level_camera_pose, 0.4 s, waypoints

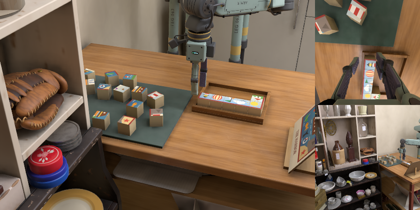R 112 572 1062, 0 100 0, 28 0 96, 46. Base. Camera 657, 0 52 86, 100 1 0
R528643516500600500528500596046 B500500500

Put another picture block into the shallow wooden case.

R492639513500600500483500599046
